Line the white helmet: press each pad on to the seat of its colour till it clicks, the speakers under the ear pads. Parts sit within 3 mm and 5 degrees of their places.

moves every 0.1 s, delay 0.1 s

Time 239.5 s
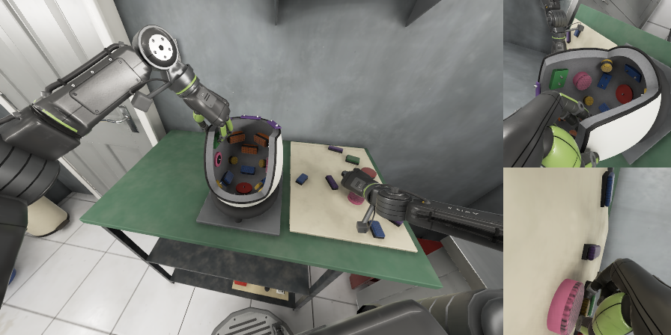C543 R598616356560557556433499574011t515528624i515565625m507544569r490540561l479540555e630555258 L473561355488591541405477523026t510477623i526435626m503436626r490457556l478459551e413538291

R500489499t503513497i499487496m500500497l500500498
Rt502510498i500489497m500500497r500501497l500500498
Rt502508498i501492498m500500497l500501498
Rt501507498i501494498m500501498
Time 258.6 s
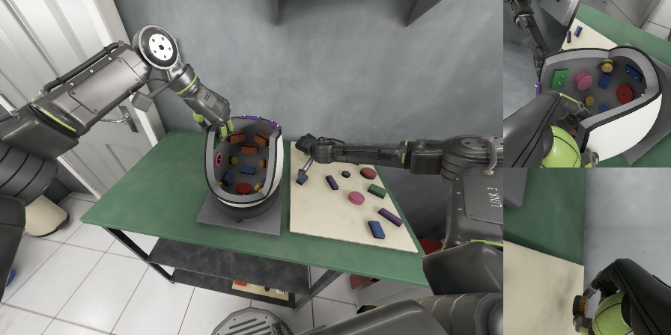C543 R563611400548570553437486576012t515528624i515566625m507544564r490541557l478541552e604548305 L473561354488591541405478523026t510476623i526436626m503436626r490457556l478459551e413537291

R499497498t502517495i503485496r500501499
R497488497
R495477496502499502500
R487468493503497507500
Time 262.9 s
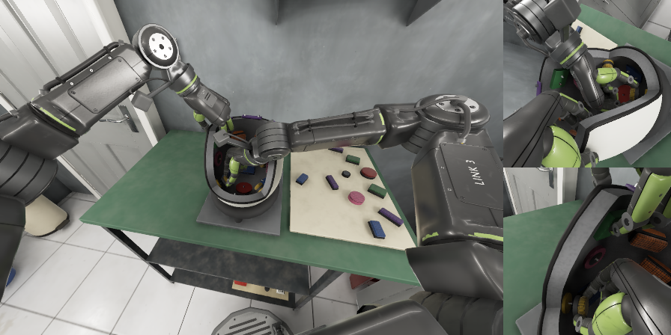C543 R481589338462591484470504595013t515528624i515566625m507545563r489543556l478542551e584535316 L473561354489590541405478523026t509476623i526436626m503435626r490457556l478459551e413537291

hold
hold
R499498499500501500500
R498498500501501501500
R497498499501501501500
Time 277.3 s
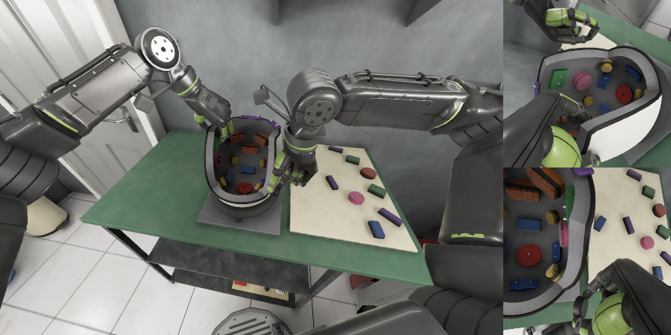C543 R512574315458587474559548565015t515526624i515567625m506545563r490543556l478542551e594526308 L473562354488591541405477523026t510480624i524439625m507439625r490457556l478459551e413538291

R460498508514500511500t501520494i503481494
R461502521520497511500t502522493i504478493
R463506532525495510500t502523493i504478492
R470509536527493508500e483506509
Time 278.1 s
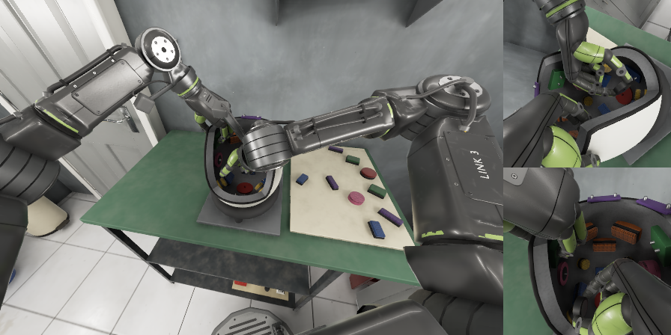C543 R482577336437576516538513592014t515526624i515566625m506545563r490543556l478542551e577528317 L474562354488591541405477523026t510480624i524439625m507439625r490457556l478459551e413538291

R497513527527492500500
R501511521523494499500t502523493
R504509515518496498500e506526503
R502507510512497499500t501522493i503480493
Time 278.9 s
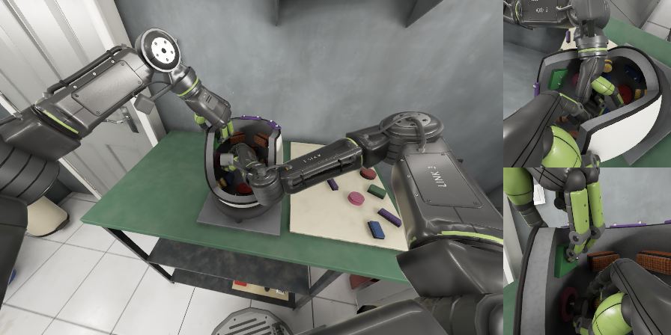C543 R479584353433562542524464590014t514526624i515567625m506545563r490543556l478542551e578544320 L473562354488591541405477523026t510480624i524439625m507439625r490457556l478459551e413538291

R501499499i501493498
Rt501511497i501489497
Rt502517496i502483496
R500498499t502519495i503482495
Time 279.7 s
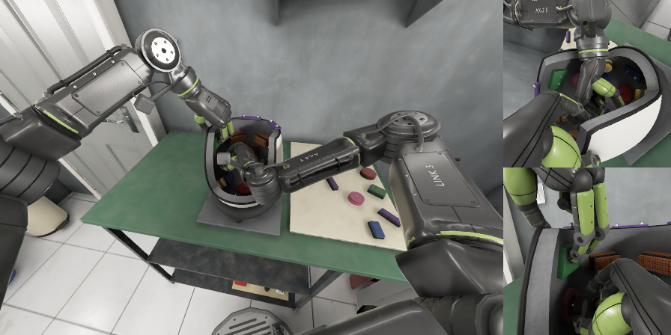C543 R479584353434562542524465590014t514527624i516567625m506545563r490543556l478542551e577544321 L474562354488591541405477523026t510480624i524439625m507439625r490457556l478459551e413538291

R497499500t501514496i501486496
R496499500t502513497i502487497
R496499500t504514497i502486496
R496499500t505516496i503484495
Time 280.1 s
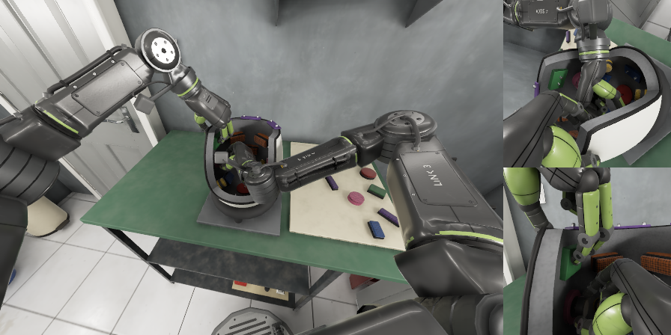C543 R477584354434562542525464590014t512526624i515567625m506545563r490543556l478542551e575544321 L473562354488591541405477523026t510480624i524439625m507439625r490457556l478459551e413538291

Rt506519495i503482494
Rt506522494i503480494
Rt507526491i504476491
Rt507531489i504472489
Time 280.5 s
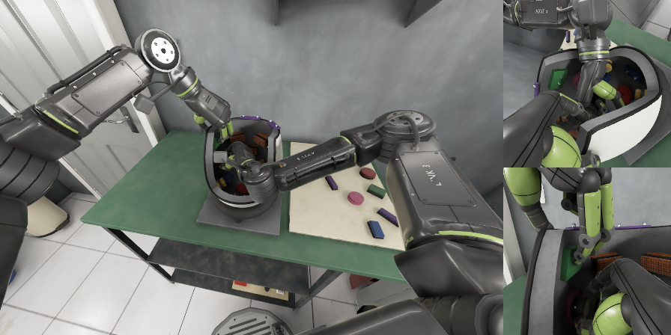C543 R477584354435563542525464590014t512526624i516566625m506545563r490543556l478542551e575544322 L473562354488591541405477523026t510480624i524439625m507439625r490457556l478459551e413538291

R499499499t507529490i504473490
R503499499500500500500t508529489i502473489
R505498498t509529489
R506498497t509525492i497477491
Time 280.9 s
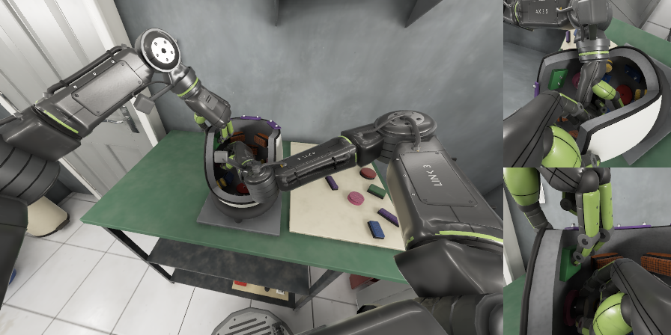C543 R478584354435563542525465590012t512528624i522565625m506545563r490543556l478542551e576544321 L473562354488591541405477523026t510480624i524439625m507439625r490457556l478459551e413538291

R506499497t509516495i494484494m500501499
Rt509511497i494489496
Rt505510498i498492498
Rt499508498i500494499m500500501
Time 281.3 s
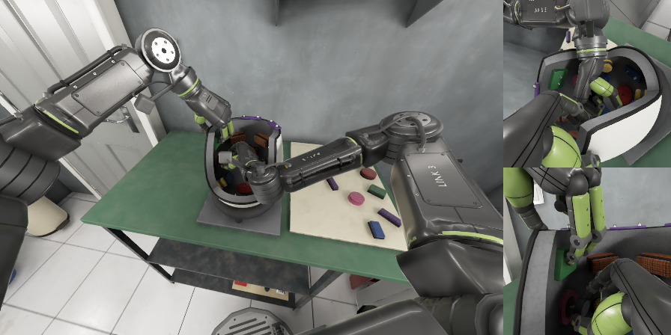C543 R480583353435563542525465590014t519527624i515566625m506545562r490543556l478542551e578544321 L474562354488591541405477523026t510480624i524439625m507439625r490457556l478459551e413538291

Rt497507498i501494499
R502497498499502500500t497508498i501493498
R504494496496504501500i501491498e498494500
R505487496493508499500t499510498i502490498e493485500
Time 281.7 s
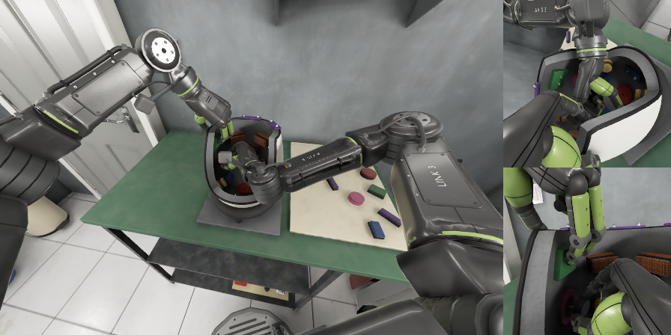C543 R480583353435563543526465590015t518527624i515567625m506545563r490543556l478542551e578544321 L474562354488591541405477523026t510480624i524439625m507439625r490457556l478459551e413538291

R506478498492512494500t500512497i502487497e485476500
R508473499496511487500t500514496i502485496e484471499
R512470502503505480500t500516495i502484495e489468495
R515470505508501477500t499514496i502486496e496468492
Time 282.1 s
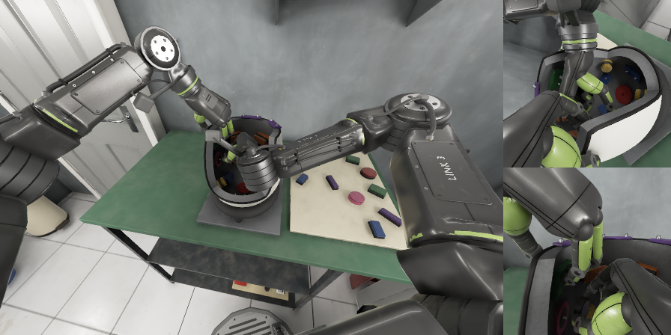C543 R483575353448572545536470588014t517527624i515567625m506545563r490543556l478542551e573534320 L474562354488591541405477523026t510480624i524439625m507439625r490457556l478459551e413538291

R518471508510498478500t499510497i502489497e503474490
R520472512511498484500e511481489
R523472516511500491500e518487489
R526473520510502498500t500512497e523496490
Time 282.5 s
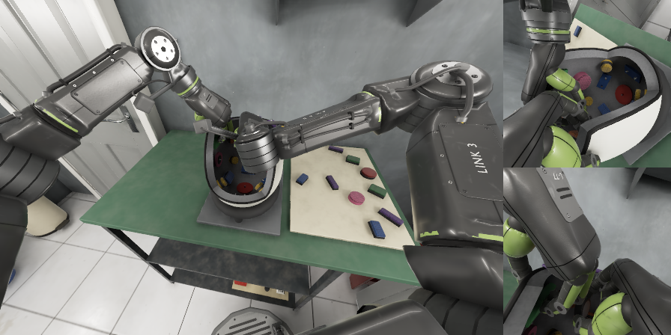C543 R492563357471578556523449583014t516526624i515566625m506545563r490543556l478542551e575522316 L474562354488591541405477523026t510480624i524439625m507439625r490457556l478459551e413538291

R528474523510503505500t501514497i502488497e527502490
R528479524509504508500i502487497
R528484524507504510500t501514497
R529491524506504511500
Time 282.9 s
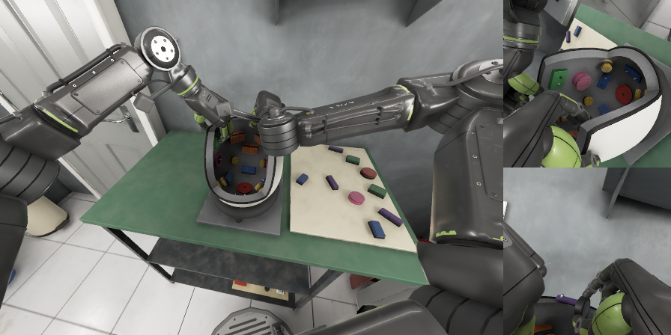C543 R503552367471568568528438573014t515527624i516567625m506545563r490543556l478542551e585522311 L473562354488591541405477523026t510480624i524439625m507439625r490457556l478459551e413538291

R530497525505504511500t500512497i501488496e523516493 Lt509445471i496528486
R530503524503503510500t500510498i501489497e521515492
R529509521501503508500t500509498i501490497e519516493
R529516519500503507500e518517493
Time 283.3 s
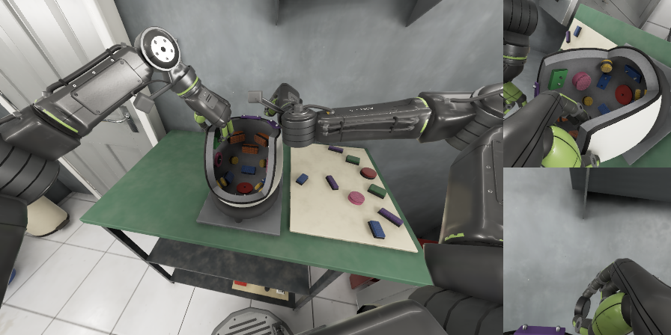C543 R516550379465558574542439567014t515527624i515567625m506545563r490543556l478542551e596529308 L473562354488591541405477523026t509480624i522439625m507439625r490457556l478459551e413538291

R531523520499502507500i501491498e517518492
R534531521497502506500t500510498e518521491
R535538521495502506500e515521492
R535541519494501506500e514518491
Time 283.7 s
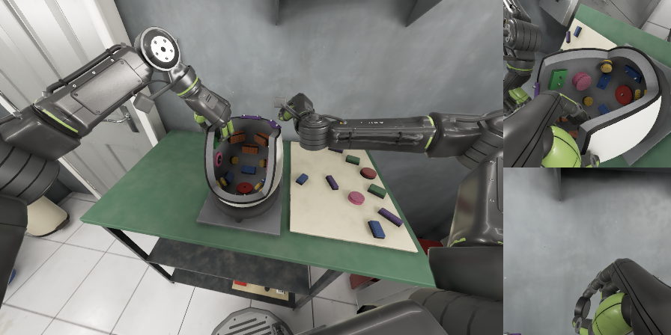C543 R529560388462556574550445567015t515526624i515567625m506545563r490543556l478542551e604537304 L473562354488591541405477523026t509480624i522439625m507439625r490457556l478459551e413538291

R535544517494501504500e510516493
R534546515494501503500t501509498e507515495
R532547514494501503500i502492498
R530544512494500502500i502491498
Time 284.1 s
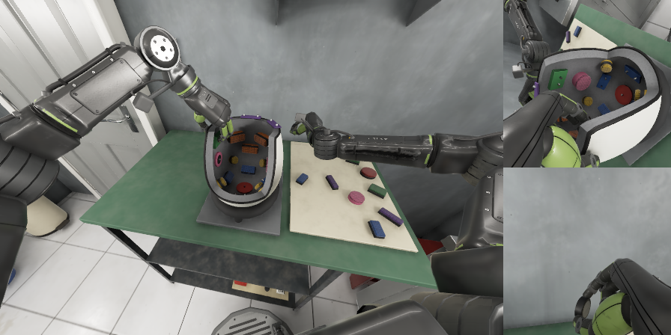C543 R544580397459560569554456571015t514526624i515567625m506545563r490543556l478542551e609544300 L473562354488591541405477523026t509480624i522439625m507439625r490457556l478459551e413538291

R527541510494500501500
R523536508495500500500t501512497i501489497
R518530505496500500500t501510498i501490498
R512524503497500500500t501509498i501491498
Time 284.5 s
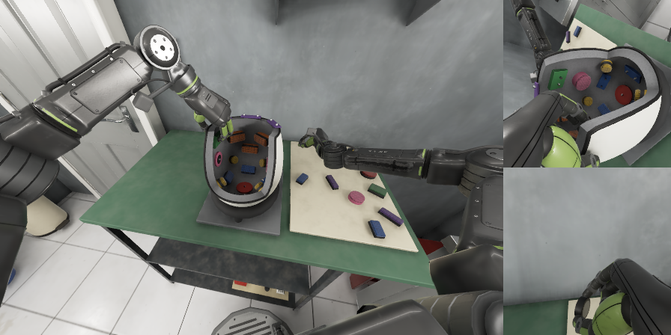C543 R556599402457565563555463575014t515526624i516567625m506545563r490543556l478542551e610551299 L473561354488591541405477523026t509480624i522439625m507439625r490457556l478459551e413538291

R506517501 Li497527487
R501510499i501492498
R500504499t501508498
hold
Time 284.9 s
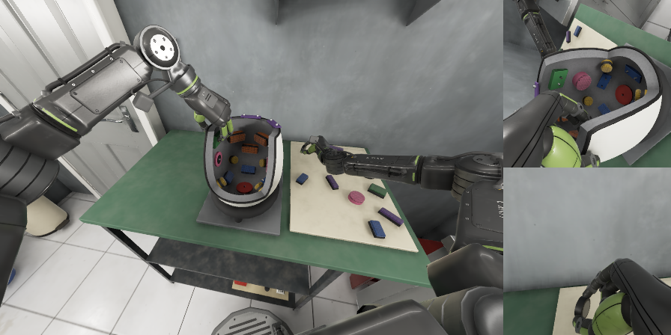C543 R560607403457566561555466576015t515526624i515567625m506545563r490543556l478542551e610554300 L473561354488591541405477523026t510480624i524439625m507439625r490457556l478459551e413538291

hold
Rt500508498
hold
Rt500510498i501491498
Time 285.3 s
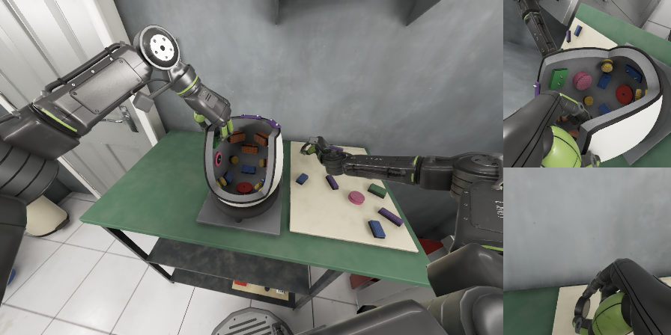C543 R559608403457566561555465576015t515526624i515567625m506545563r490543556l478542551e610554300 L473561354488591541405477523026t510480624i525439625m507439625r490457556l478459551e413538291

R499498498t501510498
Lt508444471i495528486m498523487
R500498499
hold
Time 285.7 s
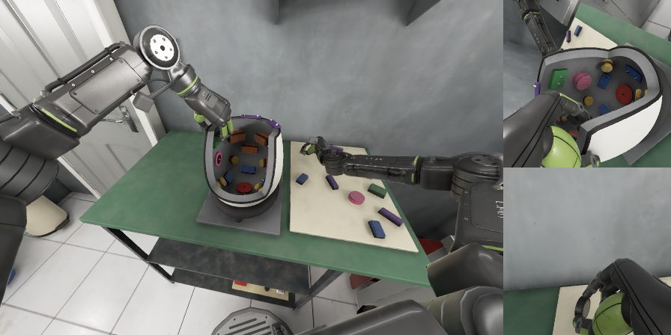C543 R559608403457566561555465576015t514526624i515567625m506545563r490543556l478542551e610554300 L473561354488591541405477523026t509480624i523439625m506439625r490457556l478459551e413538291

Li497527487m499524486
R500500499
R500502499t501508498i501492498
R499504499
R499505499
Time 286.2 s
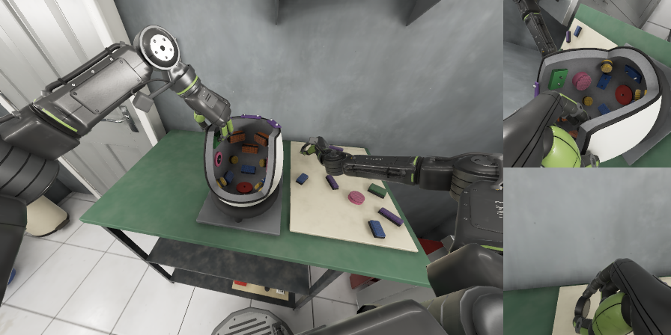C543 R559608403457566561555465576015t514526624i515567625m506545563r490543556l478542551e610555300 L473561354488591541405477523026t509480624i522439625m506439625r490457556l478459551e413538291

R500505499e500507499
R500504499t501510498i501491498e500508499
R501504499e499507500
R500504499e497504503
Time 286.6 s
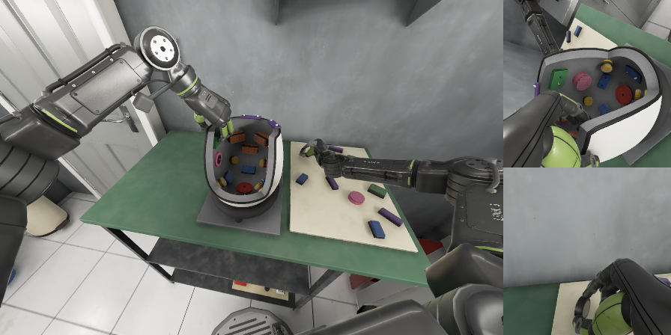C543 R559611403457566561555465576015t515526624i515567625m506545563r490543556l478542551e609558300 L473562354488591541405477523026t509480624i523439625m506439625r490457556l478459551e413538291

R500504499e497502503
R500503499e497503503
R500502498e498502502
R500502498e498502502
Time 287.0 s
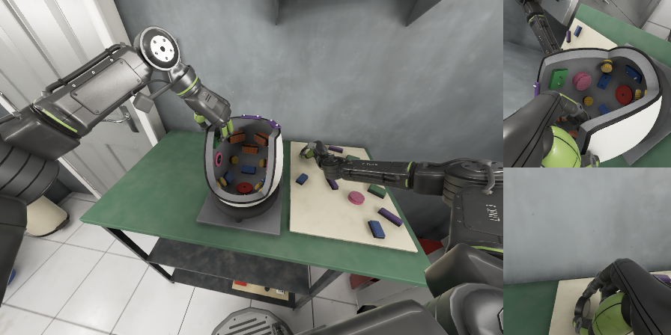C543 R559613403457566562555465576014t515526624i515567625m506545563r490543556l478542551e609559300 L473562354488591541405477523026t509480624i523439625m506439625r490457556l478459551e413538291

R500502499t501508498i501492498e497503503
R500503499e497503503
R500499499t500510497i501490497 L500499499500500500500
Rt499511497i501487496
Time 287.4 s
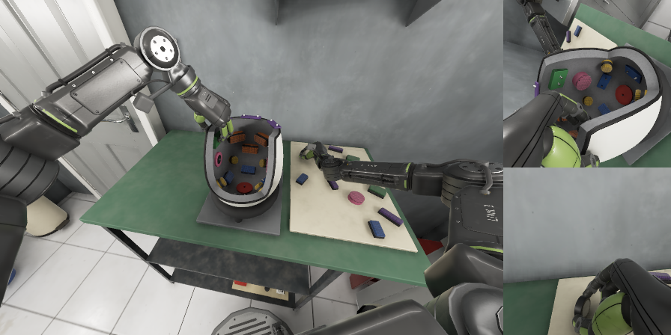C543 R559614403457566562555465576014t516527624i515568626m506545563r490543556l478542551e609559301 L473562354488591541405477523026t509480623i522439625m506439625r490457556l478459551e413538291

hold
Ri502488497
hold
hold
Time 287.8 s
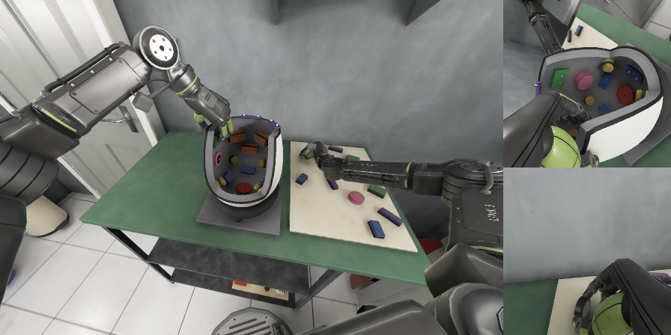C543 R559614403457566562555465576014t515527624i515567625m506545563r490543556l478542551e609559300 L473561354488591540405478522026t508479623i523438625m506438625r490457556l478459551e412538291

Rt500510498i501491498
Rt500504499i500496499
Rt500499500i500501500
Rt500497500i500503500
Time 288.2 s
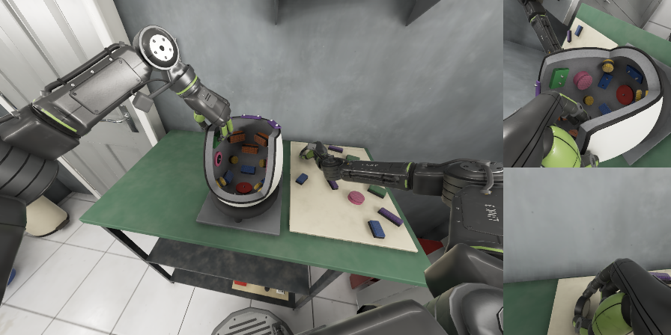C543 R559614403457566562555465576015t515526624i515567625m506545563r490543556l478542551e609559300 L473561354488591540405478522026t508479623i523438625m506438625r490457556l478459551e412538291

Rt500495500i500504500
R499498499t500493500i500506500m500499505r500499502l500499501
Rt500495500m500499506r500498506l501498505
Rm500500506r500499504l500499504
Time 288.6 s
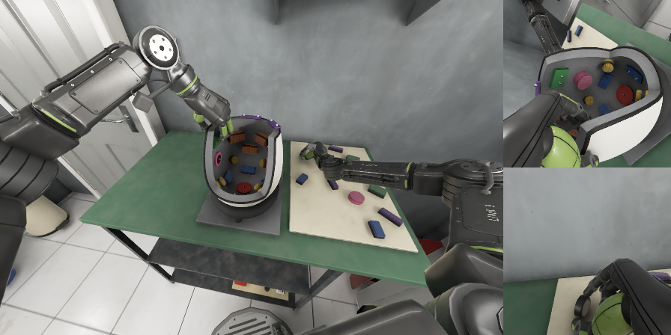C543 R559614403457566561555466576022t515522624i515572625m506545564r490543556l478542551e609559300 L473561354488591540405478522026t508479623i523438625m506438625r490457556l478459551e412538291

Rm500500506r501497504l501498504
R499495499m500499505r501498504l501498503
R499491499m500499504l501499503
R499487498r500500502
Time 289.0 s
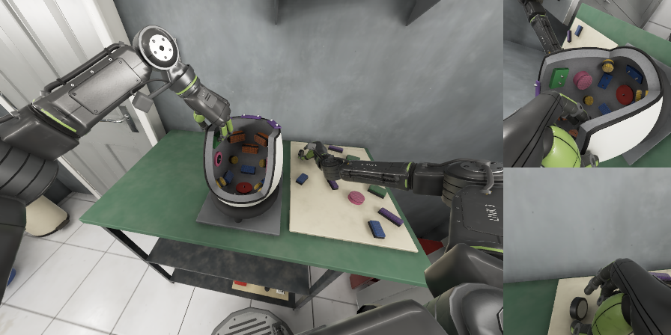C543 R559613403457566561555465576025t515519624i515575625m506544572r490539562l479539556e609559300 L473561354488591540405478522026t508479623i523438625m506438625r490457556l478459551e412538291

R500486498r499500502l500500501
R500487499l500500501
R499489499r500501501l500500501
R499493499r500501501
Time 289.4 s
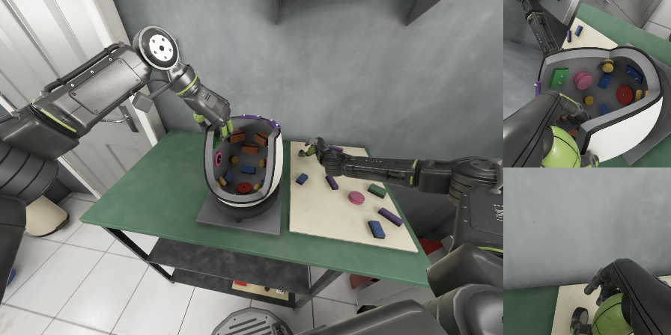C543 R559608403457566562555465576025t515519624i515575625m506544574r490539565l479538558e610557299 L473561354488591540405478522026t508479623i523438625m506438625r490457556l478459551e412538291

hold
hold
R499498499496503502500
R499499499492506504500
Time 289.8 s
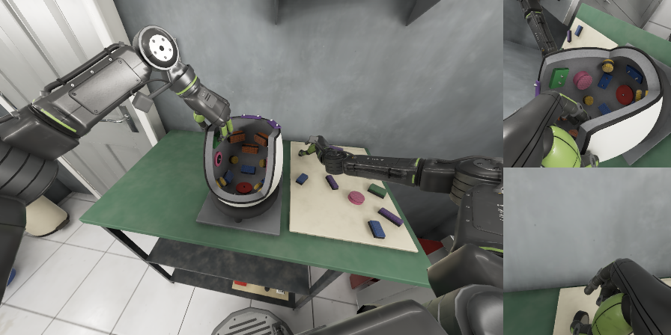C543 R559607403457566561555465576025t515519624i515575625m506544574r490540566l479539559e610556299 L473561354488591540405478522026t508479623i523438625m506438625r490457556l478459551e412538291

R498499499488507505500
R498500500486509506500
R498500500486510507500 Lt511445471i497528486
R498500500488509506500e490489510 Le502501501
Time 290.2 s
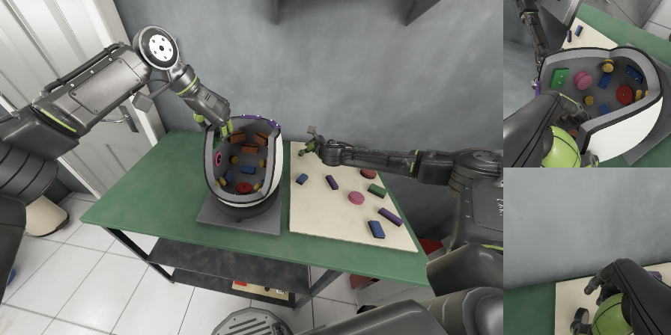C543 R559608403458573554566483574025t515519624i515575625m506544574r490540566l479539559e608553302 L473561354488591540405478522026t508479623i523438625m506438625r490457556l478459551e412538291

R499499499492505504500
hold
hold
hold
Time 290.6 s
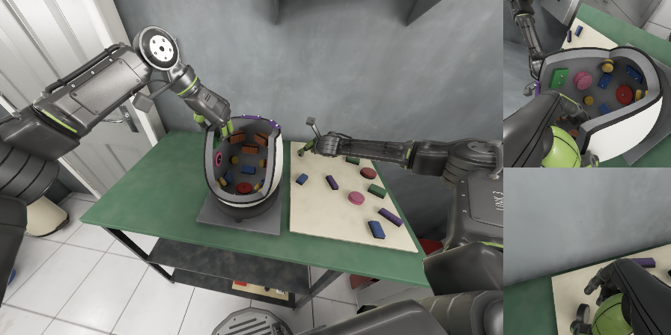C543 R558608403457576549572496569025t515519624i515575625m506544574r490540566l479539559e606550304 L473562354488591540405478522026t509479623i522439625m506438625r490457556l478459551e413538291

R500503499
R500508498 L500500498
R500510498 L501500498
R499509499
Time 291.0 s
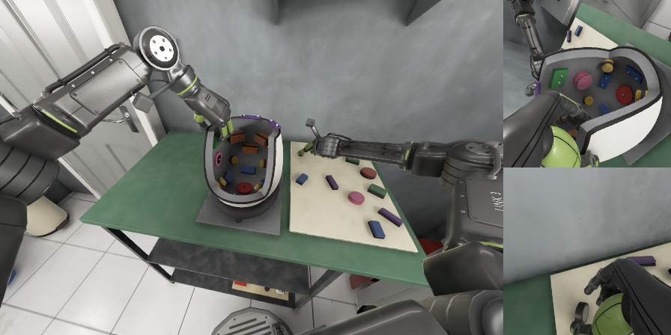C543 R559610403457576548572496569025t515519624i515575625m506544574r490540566l479539559e605551304 L473562354488591540405478522026t509479623i522439625m506438625r490457556l478459551e412538291

R499508499t501509499i501491499m500500499r500500499 L501501498
R500505499t500504500i500496500m500500501r500500501
Rt500504500i500496500r500500501
Rt499502501i499497501m500500501r500500501
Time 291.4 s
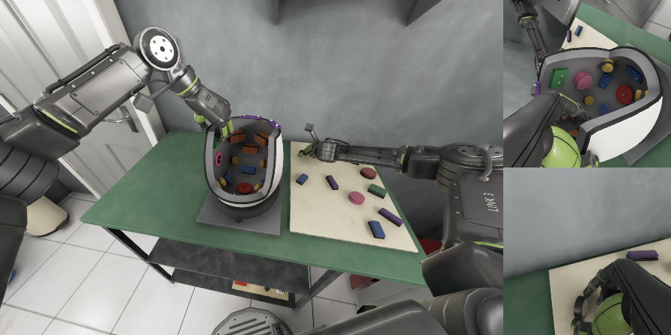C543 R559614403457576549572496569017t516524624i516570625m506544573r490540566l479539559e605553305 L473562354488591540405478522026t508480623i522439625m506439625r490457556l478459551e413538291

hold
Rt500503500i500496500
Rt501511497i502487496m500500499r500500499
R499499498t503530490i505470488m500500497r500500497l500501498
